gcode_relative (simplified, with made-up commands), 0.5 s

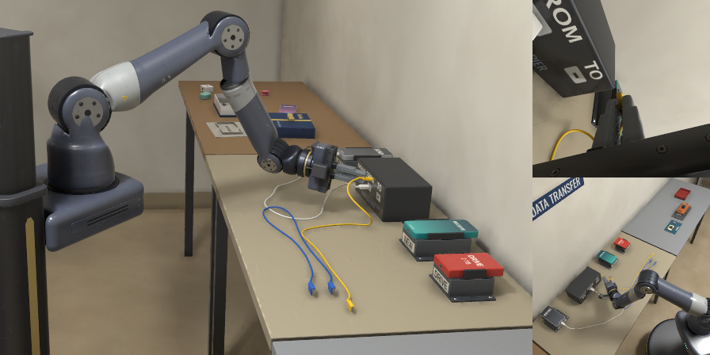R 529 -458 107, 21 -97 -10, 8 -9 99, 6. Base. Camera -1159 -1194 696, 82 48 -31, 52 -85 5

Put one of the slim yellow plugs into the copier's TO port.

G91 G1 X13.6 Y7.8 Z-34.2 A0.0 B0.0 C0.0 S0.0
